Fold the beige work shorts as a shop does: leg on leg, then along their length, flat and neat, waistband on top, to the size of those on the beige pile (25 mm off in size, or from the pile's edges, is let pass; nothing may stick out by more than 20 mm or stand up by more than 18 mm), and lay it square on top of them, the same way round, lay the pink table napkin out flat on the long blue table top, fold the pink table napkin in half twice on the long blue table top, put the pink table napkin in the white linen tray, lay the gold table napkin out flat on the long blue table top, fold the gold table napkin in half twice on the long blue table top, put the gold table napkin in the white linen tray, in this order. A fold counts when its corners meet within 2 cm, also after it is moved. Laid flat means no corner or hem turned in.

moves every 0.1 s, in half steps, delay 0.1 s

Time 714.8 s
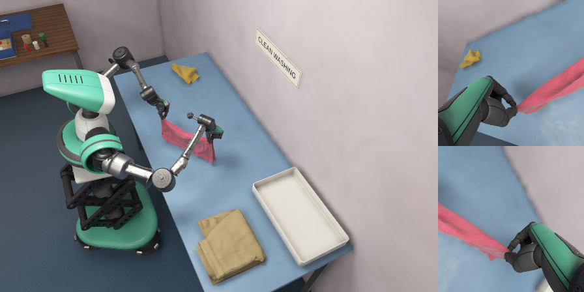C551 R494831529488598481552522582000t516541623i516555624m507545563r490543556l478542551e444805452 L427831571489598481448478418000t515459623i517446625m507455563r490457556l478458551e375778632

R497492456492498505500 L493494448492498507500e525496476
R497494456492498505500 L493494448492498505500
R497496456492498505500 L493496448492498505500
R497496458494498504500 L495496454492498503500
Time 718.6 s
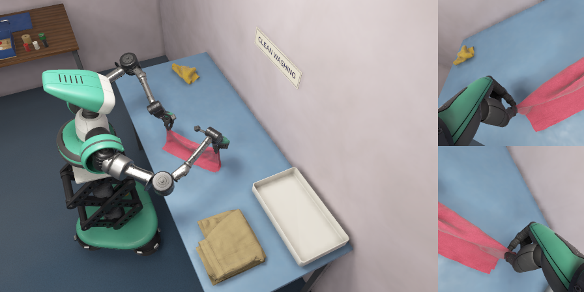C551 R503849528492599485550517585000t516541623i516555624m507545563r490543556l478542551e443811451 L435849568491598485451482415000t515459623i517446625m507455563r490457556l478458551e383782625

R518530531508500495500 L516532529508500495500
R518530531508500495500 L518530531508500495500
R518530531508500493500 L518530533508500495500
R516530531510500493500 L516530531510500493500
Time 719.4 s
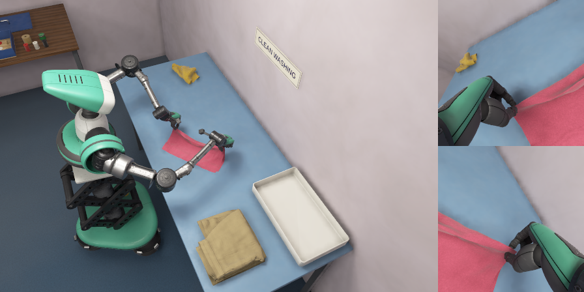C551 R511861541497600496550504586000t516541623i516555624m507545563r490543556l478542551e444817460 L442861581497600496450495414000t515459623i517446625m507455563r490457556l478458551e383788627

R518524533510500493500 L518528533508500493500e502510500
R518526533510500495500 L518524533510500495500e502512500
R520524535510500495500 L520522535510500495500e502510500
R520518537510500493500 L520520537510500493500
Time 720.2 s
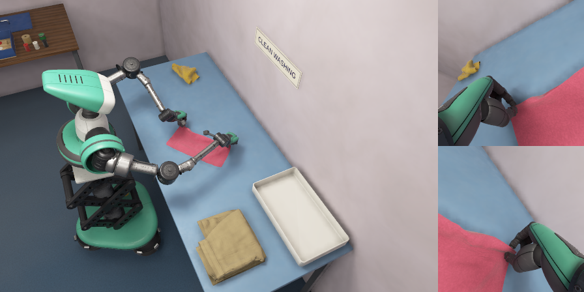C551 R520871557505599510550489586000t516541623i516556624m507545563r490543556l478542551e445822474 L451872596505599509450511414000t515459623i517446625m507455563r490457556l478458551e383791628

R509502515504500498500 L509502515504500498500
R505498508 L505500508504500498500
R500500502502500498500t503530484i506470483
R500500500
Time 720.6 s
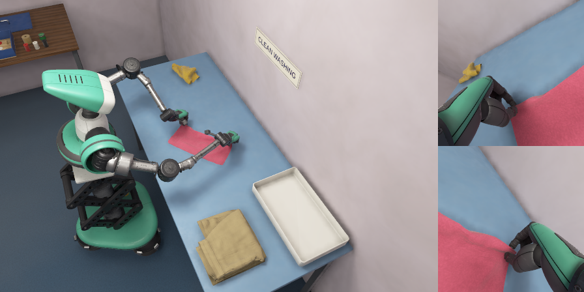C551 R522872560507599512550486585000t516541623i516555625m507545562r490543556l478542551e445823478 L453872600507599512450514414000t515459623i517446625m507455563r490457556l478458551e383792628

hold
hold
hold
R500502506502500498500t503527487i505473486m500500501r500500501 L502500506502500498500t504473487i506529484m500500501
R503504512504500498500t501514494i503484493m500498503r500499502l501499503 L509500511506500496500t502485494i503517492m500502503r500500503l501501503
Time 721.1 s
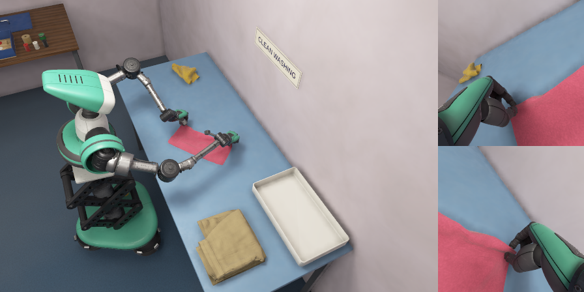C551 R522872560508599513550485585000t516541623i516555625m507545562r490543556l478542551e445823477 L453872599507599512450514415000t515459623i517446625m507455563r490457556l478458551e383792628

R510504523508500495500t499494500i499504499m500500506r500499505l501497505 L514500523508498495500t500505500i499496499m500501506r500502505l501503505
R516500531508500495500t499493502i499504501m500499507r500498505l500498504 L516500531508500495500t500506502i499495501m500501506r500503508l500502504e502496498
R518492533508500495500t498486502i497511501 L518494537508502495500t501512502i499489501r500502506
R516480529506502496500t499491501i498507501m500500502r500500502l500500502 L520482537506504496500t500508502i499493501r500501505l500500502
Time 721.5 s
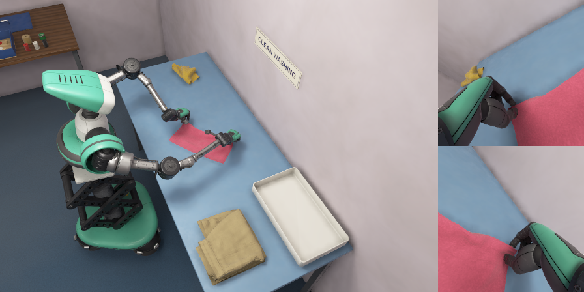C551 R524873565510598517549480585000t515536624i516559625m507544569r490541561l478539556e444824482 L456872605510598517451520415000t515464624i516443625m507456569r490460563l478461556e383792627

R509464513502506498500t500491500i499509500m500500502r500500502 L514464527502504498500t500509500i499492500m499500502r500500502
R500448500498506500500t501499500i500501500m500500502r500500502 L507448514498504500500t500501500i500499500
R495442490498508502500t500495500i500505500r500500502l500500502 L502440506498506502500t500505500i500495500m500500502l501500502e481466511
R493444488498510502500t500495500i500505500m499500502r500500502 L502444502496510502500t500506500i500494500m500500502e479466511
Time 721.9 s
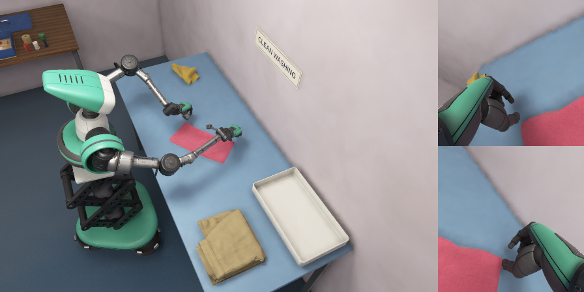C551 R526866568512598518552478583014t515527624i515567625m507544572r490541563l478539557e445821485 L459866610512598518449522417011t515472624i515435626m506456571r490460566l478461557e381789630

R487452481498516506500 L504452500494518502500m500500502
R478458473499522508500m500500502r500499501l501500501 L506460500492524501500m500500502l500500501
R470468466499524508500r500499501e502484438 L506466498494524500500
R465470462500522506500 L508468493494522500500
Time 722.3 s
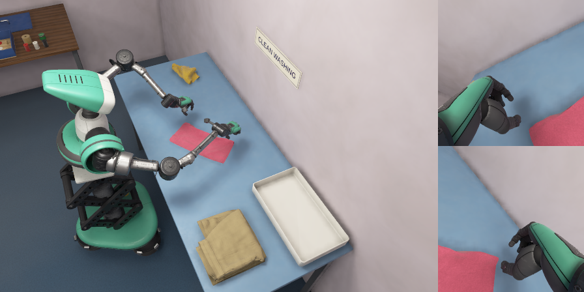C551 R522855563510598516563482575021t515522624i515571625m506544574r490541565l479539559e446817477 L460855610512598512437517424020t515478624i515429626m506456574r490460566l479461559e375783633

R465472460500520506500 L507472492494520500500
R465474460500518506500 L507474492494518500500
R463474460500516506500 L507476492494516500500
R461476460498516506500 L507476492496516500500
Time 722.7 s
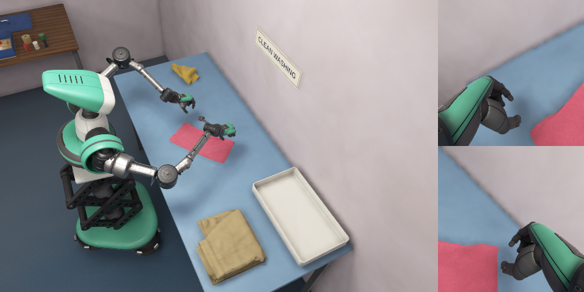C551 R515849555509599515574484565021t515522624i515572625m507544574r490540566l479539559e446815464 L462849608513599506427514433020t515478624i515429626m506456574r490460566l478461559e371781636

R461478458498516506500 L507476492496516500500
R461480460500516506500 L507478492494518500500
R461480460500516506500 L509480489494518500500e490492505
R459482461498516506500 L511482487494518500500e494492502
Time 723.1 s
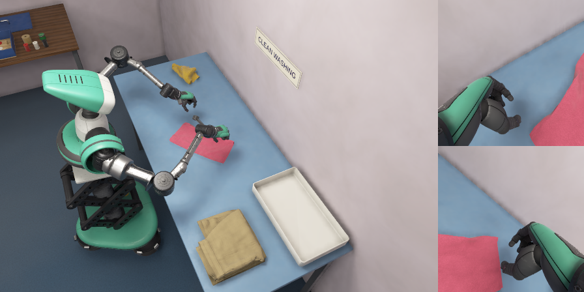C551 R507845547507599514582486556021t515522624i515572625m507544574r490540566l479539559e443814453 L463845606513599501419511442020t515478624i515429626m506456574r490460566l478461559e368780638

R458482463498520506500 L513484487494520500500
R456490465499522508500 L513490485494524500500
R458492473503526508500 L517492485492528501500
R459496479505530508500 L521496485490530503500
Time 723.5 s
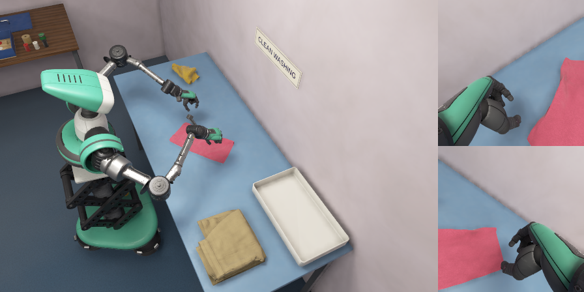C551 R498842540505599513589490545021t515522624i515572625m507544574r490540566l479539559e440811446 L466842603512599496412509453020t515478624i515429626m506456574r490460566l478461559e367780638

R461498484506532506500 L523498482492532503500
R461498488506532506500 L525500480492534503500
R461500492506530506500 L527500480490534503500
R464500494508530505500 L529500480490532503500
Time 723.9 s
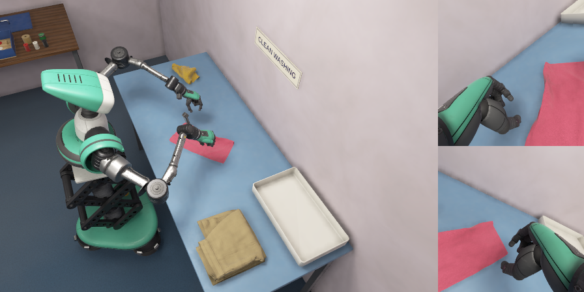C551 R489841536504598517598492521021t515522624i515572625m507544574r490540566l479539559e438811442 L471842598507599486403504477020t515478624i515429626m506456574r490460566l479461559e368782638

R464500500508532505500 L533498478492532503500
R462500502506532506500 L535500476492532503500
R462500508506530506500e513502519 L536500476492532503500
R465500512506530504500 L536500476490532501500e536528476
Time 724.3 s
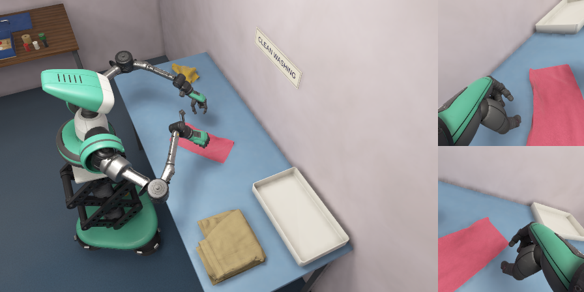C551 R481841536505597522600495497021t515522624i515572625m507544574r490540566l479539559e438813443 L478841593501598479400501500020t515478624i515429626m506456574r490460566l479461559e373787636

R469500514506528504500 L535502476492530501500
R473498516506524504500 L531498480494526500500
R479500513504518504500 L523502482494520502500
R487500509502514504500 L517500489496514500500
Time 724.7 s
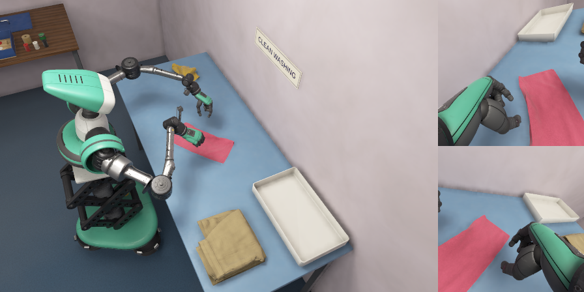C551 R476841539507596525598498480021t515522624i515572625m507544574r490540566l479539559e441814448 L484842588495597474402500519020t515478624i515429626m506456574r490460566l479461559e382793629

R492500505 L508498493
L502498498500502500500
hold
R500498500
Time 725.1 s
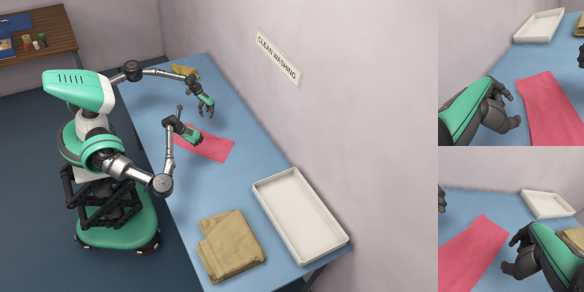C551 R474841540507596526597500474021t515522624i515572625m507544574r490540566l479539559e442815451 L487841587493596473403500526020t515478624i515429626m506456574r490460566l479461559e385795626

hold
hold
hold
R498506504502502500500 L500506500500502500500
R497514508502504500500 L500514498500504500500
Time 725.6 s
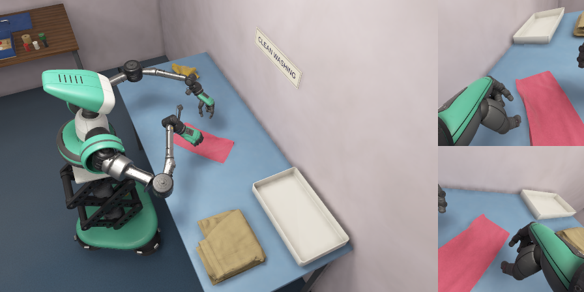C551 R474841540507596526597500474021t515522624i515572625m507544574r490540566l479539559e442815451 L487841587493596473403500526020t515478624i515429626m506456574r490460566l479461559e385795626

R493526512502506498500 L500524496498506500500
R493532516502508498500 L502530494498506500500
R491540523502508498500 L501536492496508500500
R490544525504510500500 L501540492496510500500
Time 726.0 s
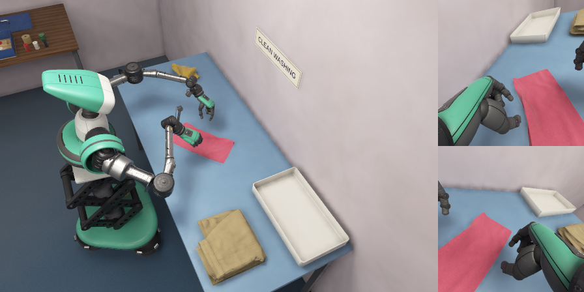C551 R473846543509596527595499470021t515522624i515572625m507544574r490540566l479539559e442817454 L487846586492596472404500529020t515478624i515429626m506456574r490460566l479461559e386798625

R490546525504512498500 L501544492496512502500
R490548525504514498500e502522528 L501546492498514502500
R491548523506514498500e500522528 L501546492496516500500
R493550520506516498500e498524526 L499546490496516500500
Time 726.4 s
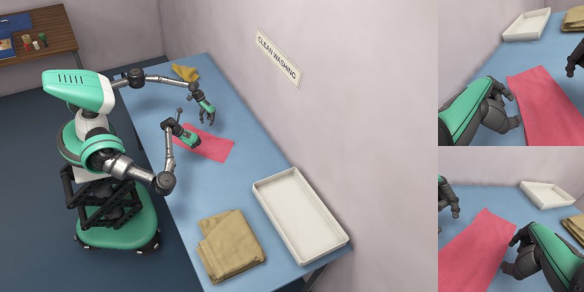C551 R471856548513595528593499462021t515522624i515572625m507544574r490540566l479539559e443822460 L487855584488595471407500537020t515478624i515429626m506456574r490460566l479461559e388805622

R497552516504512498500 L499548490496512500500
R499550514502508500500 L497550490498508500500
R501546510502504500500 L495548490
R505538510 L495540492
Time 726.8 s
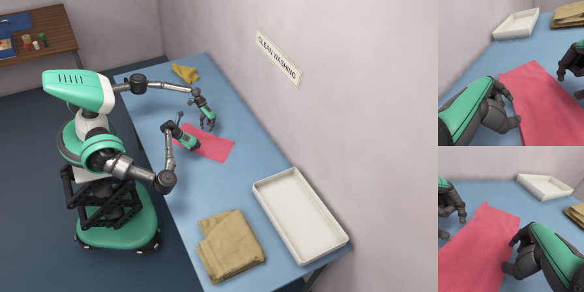C551 R471867552516594530589499454021t515522624i515572625m507544574r490540566l479539559e442828464 L487865582485594469411501546020t515478624i515429626m506456574r490460566l479461559e391811617

R505530508 L495528492e500506498
R504520504 L496520494
L496508496
R500502500
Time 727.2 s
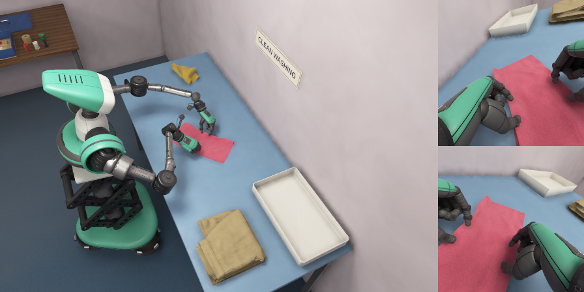C551 R471873553517594530589499454021t515522624i515572625m507544574r490540566l479539559e441830466 L486872581485594469411501546020t515478624i515429626m506456574r490460566l479461559e391814616

hold
hold
hold
R500500500 L500502500
R500502500 L500504500500500502500
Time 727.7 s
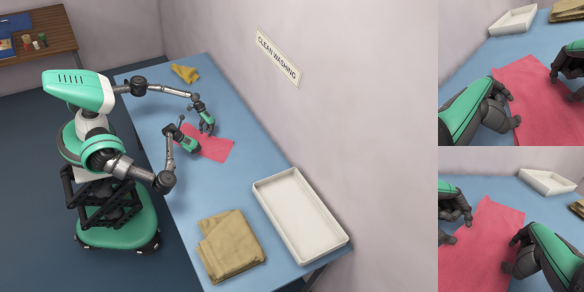C551 R472874554517594530589499454021t515522624i515572625m507544574r490540566l479539559e441830466 L486872580485594469411501546020t515478624i515429626m506456574r490460566l479461559e390814617

R500504500 L500506500
R500504500 L500506500
R498504500 L500506500
R498504500 L500504500
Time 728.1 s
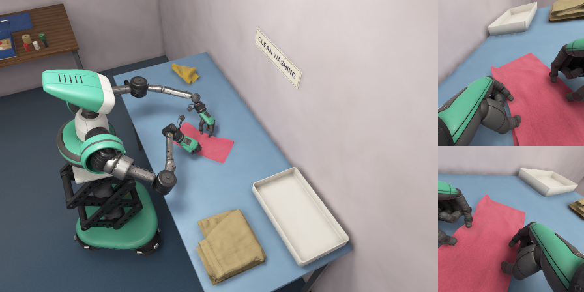C551 R472875554517594530589499454021t515522624i515572625m507544574r490540566l479539559e441831466 L486874580484594469411500546020t515478624i515429626m506456574r490460566l479461559e391814616

L500502500
hold
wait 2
R500502500 L498502498
R502506502 L498506498
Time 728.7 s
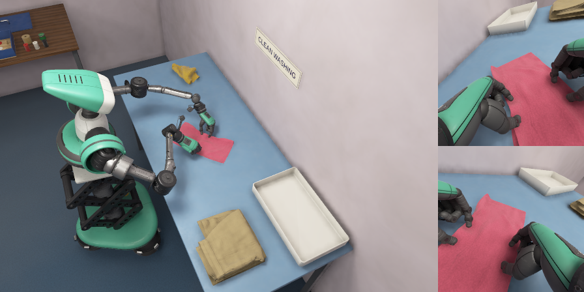C551 R472875554517594530589499454021t515522624i515572625m507544574r490540566l479539559e440831466 L486874580484594469411500546020t515478624i515429626m506456574r490460566l479461559e391815615

R502508502 L498510498
R500508502 L498510498
R500508502 L498508496
L498510496
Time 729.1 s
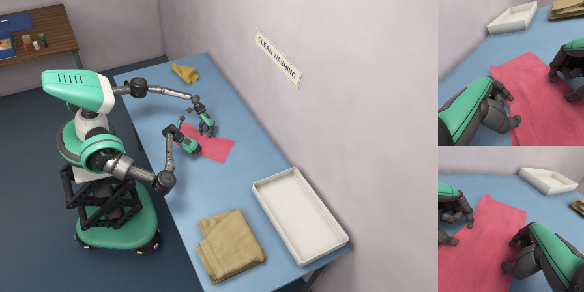C551 R472876554517594531589499454021t515523624i515572625m507544574r490540566l479539559e440831466 L485876580485594470411500546020t515477624i515429626m506456574r490460566l479461559e391816615

Ri500499500 L500512496
L500512498
R502510502 Li499499500
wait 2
Rt502499501
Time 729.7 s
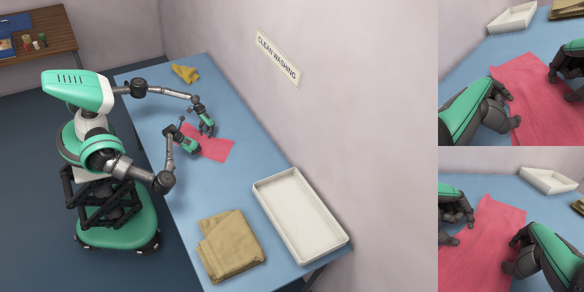C551 R472876554517594531589500454020t514523624i515571625m507544574r490540566l479539559e440831466 L485876580485594470411500546020t515478624i515429625m506456574r490460566l479461559e391816615

hold
R502508500498500502500 L500512498500500502500
Lt501500501
Rt501498500
R502510502t501498500 Li500498500
R502510502500500500500 L500510498t501501500
hold
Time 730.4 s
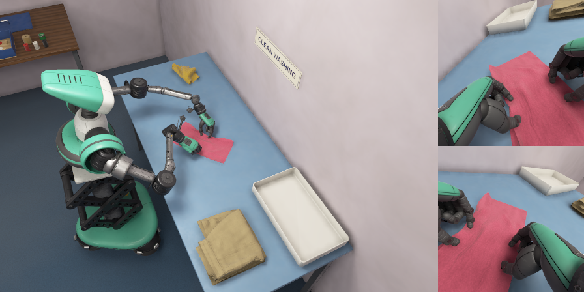C551 R472876554516594531589500454020t515522624i515571625m507544574r490540566l479539559e440831466 L485876580484594470411500546020t515477625i515429625m506456574r490460566l479461559e391816614

Ri499500501
hold
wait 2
Rt499501500i500501500 L500510498
L500510498500502502500
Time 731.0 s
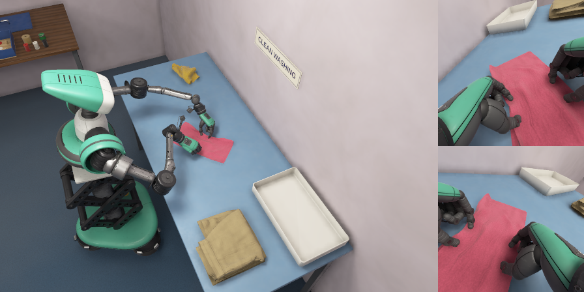C551 R472876554516594530589499454021t516521625i515570626m507544574r490540566l479539559e440831466 L485876580484594470411500546020t515478624i515429625m506456574r490460566l479461559e391816614

R500510500498500502500i500502500 L500512498t500501500
L500512498500500502500
hold
R500510502500500500500 L498512498
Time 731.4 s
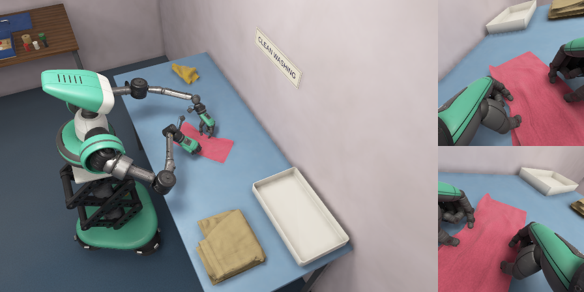C551 R472876554516594530589499454020t516522625i515571626m507544574r490540566l479539559e440831467 L485876580484594470411499546020t516478624i515429625m506456574r490460566l479461559e392816614

Rt498500500i500502500
Li499498501
R502510500
Li499497501
Lt499500500
hold
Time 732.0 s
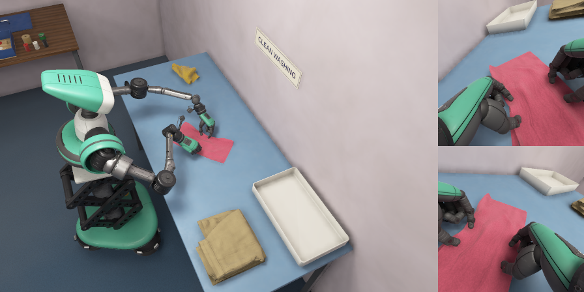C551 R472876554517594530589499454021t515523624i515572625m507544574r490540566l479539559e440832466 L485876580484594470411500546020t515478624i515429625m506456574r490460566l479461559e391816614

R502510500498500502500i499500500
R502512500500500502500 L498512498500500502500
R502510500500500502500t498499500
hold
R502512500
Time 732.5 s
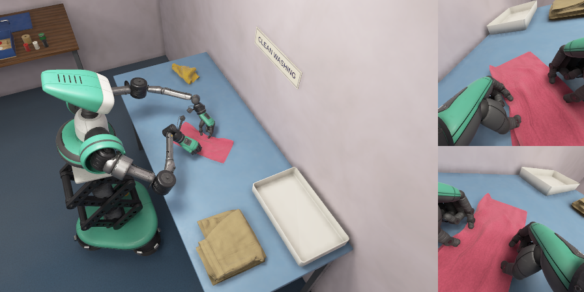C551 R472876554516594531589500454021t515522624i515572625m507544574r490540566l479539559e440832466 L485876580484594470411500546020t515478624i515429626m506456574r490460566l479461559e391816615

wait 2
Rt500503500i501498500 Lt500498500i500503500
Rt500508499i501493499m500500498r500500499l500500499 L500514498t501493499i501508499m500500498r500500498l500500498
Rt501515497i502486497m500500497r500500497l500500497 Lt501488498i502513497m500500497r500500497l501500497
Rt502523494i503479494m500500497 L498516498t501484496i502516495m500500497
R502512500t502524492i503480493m500500497r500500497 Lt501485496i502515496m500500497r500500497l501499497
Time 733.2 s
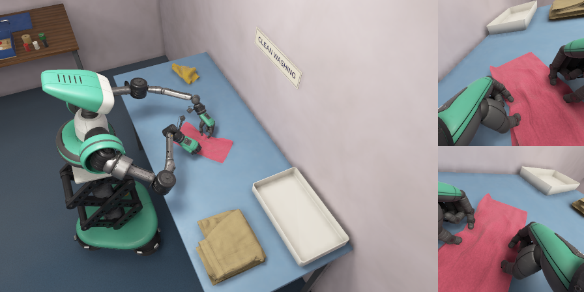C551 R472876554515594531589500454014t516526624i516565624m507544573r490540565l479539558e440832466 L485876579484594470411500546012t516473624i516435625m506456572r490460564l479461558e391816614

Rt500514495i501489496m500500497r500500497l501501498 Li501508498m500500497r500500497
R502508500t499505499i500497500m500500497l501501498 Lt499495499i500503500m500500497l500500498
Rt499501501i500501502m500500497r500500497l501501498 L500512496t498498501i499500501m500500497r500500497l500500498
R502510500t499499502i500502502m500500497r500500497l500500498 Lt498500501i499498501m500500497l500500498
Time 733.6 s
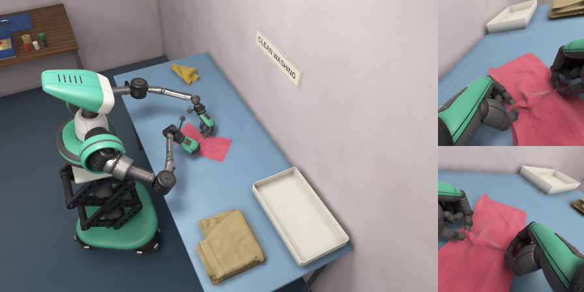C551 R472877555516594531589500454000t517539621i517554621m507544569r490540561l479540555e440832466 L485876580484594470411499546000t518464622i517445622m507456568r490460561l479460555e391816614

R502512502t499498502i499503502m500500497l500500498 L498514498t498501501i499497501m500500497r500499498l500499498
Rt499497502r500501499l500501498 Lt499502501i500498501
Rt499496502i499503502r499502500l500501500 Lt499503501i500498501m500500501r500498501l500500501
Rt499495502i499504502m500500501l500500501 Lt499504502i500497502r500499501
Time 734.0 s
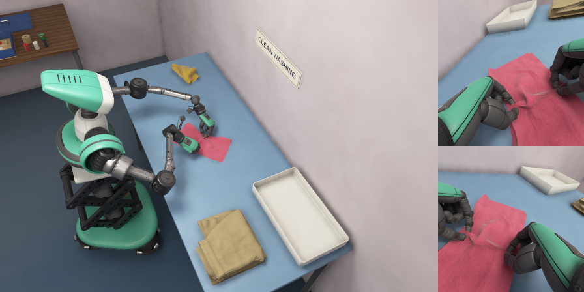C551 R472877555516594531589500454000t516540622i517555623m507544565r490540558l479541553e440832467 L485876579484594470411499546000t517463622i516443623m507456565r490459558l478459552e391816614

R502514500t499493502i499507502m500501503r500500502l501498502 L500516498t499506502i499495502m500501503r500500503
Rt499490502i499510502m500500504r500499506l501498503 Lt498508502i498492502m500500507r500501505l501502503
Rt499489502r500499506l500499503 L500516498l501501505
Rt498487502i498511502m499500502 Lt498510502i498490502r500499503
Rt498487502i498512502m499500502r500500502l500500502 Lt498511502i498489502m499500502r500500502
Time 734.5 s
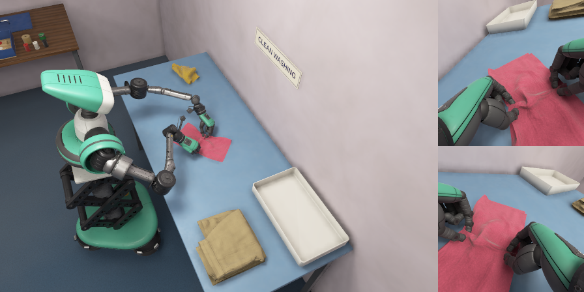C551 R472877554516594531589500454000t517537623i517557624m507544569r490540563l479539556e440832467 L485876579484594470411500546000t516464623i516442624m507457572r490459563l479461556e391816614

Rt497487502i497512502m500500502r500500502 Lt498511502i499488502m499500502r500500502l500500502
R500514500t497487502i497512502m500500502l500500502 L500516500t497511502i498488502
Rt497488502i498511502m500500502 Lt497511502i498488502r500501501
Ri498511502m500500502l500500502 L500516500
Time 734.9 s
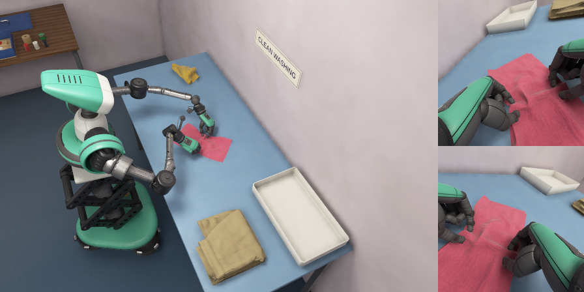C551 R472876555516594531589500454009t516530623i515563624m506544571r490540566l478539558e440832467 L485876579484594470411500546007t517469623i516438625m506456575r490459566l479461560e391816614

Rl501500501 Lt496510502i498490502
Rm500499501 Li498490501
Rt499501500i500501500r500500499
Rt500508499i501494499m500499498r500500497l500500498
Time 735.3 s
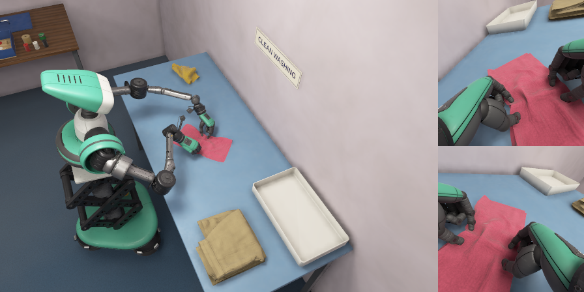C551 R472876555516594531589500454014t516527624i515566625m506544574r490540566l479539560e440832467 L485876579484594470411500546012t516472625i515434626m506456575r490460566l479461560e391816614

Rt500512498i501490498m500500497 Li499495501
Rt500513497i501489497m500500497r500500497l501500497 Lt498501500i500499500
Rt499510497i501494498m500500497r500500497 Lt499494499i501506499m500500498r500500499l500500499
Rt498503499i500499500m500500497r500500497l501501498 Lt500489497i502511497m500500497r500500497l500500497
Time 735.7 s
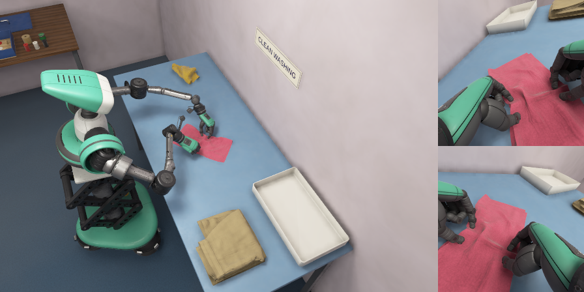C551 R472877555516594531589500454002t517534623i516558624m506543571r490540564l479539557e440832467 L485876579484594470411500546014t516473625i515431626m506456575r490460566l479461560e391816614

Ri500502501m500500497r500500497l500500498 Lt500487497i502512497m500500497l501500497
Rt498497502i499504502m500500497r500500497l500500498 Lt499488497i501508498m500500497r500500497
Rt498496502i499505502m500501498r500501498l500501498 Lt498493498m500500497r500500497l501499497
Rm500501500r500501500l500501500 Lt498497499i500501500m500500497
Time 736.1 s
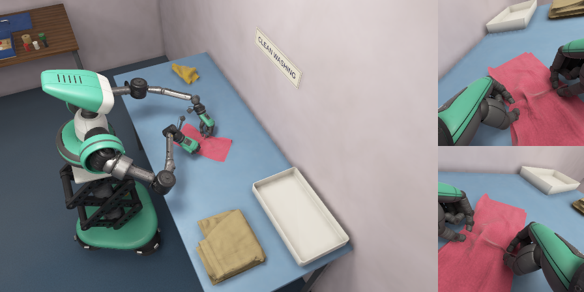C551 R472877555516594531589500454000t518537622i517556623m507544567r490540560l479540555e440832467 L485876579483594470411499546000t518464623i517441623m506456571r490460563l479461557e391816614

Rm500500502r500501502l500500501 Lt497500500i499498501m500500497r500500497
Rm500499503l500499502 Lt497502501i499496501m500500497r500500497l500500498
Rm500499503r500500503l500499502 Lt497503501r499499498l499499499
Ri499505502m500500503l500500502 Li499495502m501500500r499498500
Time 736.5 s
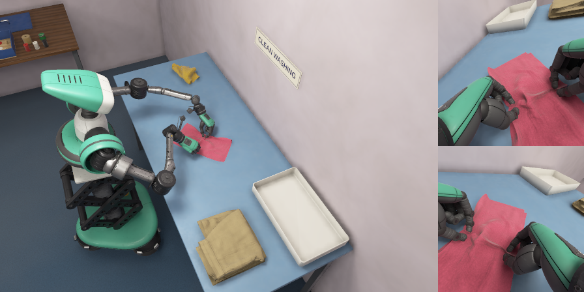C551 R472877555516594531589500454000t517537623i516556623m507543569r490541561l478540555e440832467 L485876579484594470411499546000t518463622i516442623m506456567r491460559l479460554e391816614

Lt497504502m500500502r500499502l500500502
Rt498496501m500500502r500500501l501500502 Li499495502m500500503r500500503
Rr500500501 Lm500500503l501501503
Lt497503501i499496501m500500503r500500502
Rr500500501 Lr500500502
R502510498500498506500m500500501 Lm500500502l500500501
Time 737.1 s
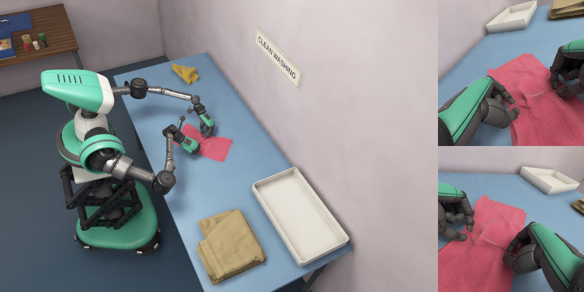C551 R472877555516594531589500454000t517537623i516556624m507543572r490541564l479539558e440832467 L485876579484594470411500546000t518463623i516440624m507456570r490459562l479460556e391816614

R502508498503498510500t498495502m499500502r500499501l500500501 Ll500500501
R502506498503498508500t498496501r500500502 Lr500500501
Rt498497501i499506502 L500514500500500500500m500500501
R500506498t498497501i498507502 Ll500500501
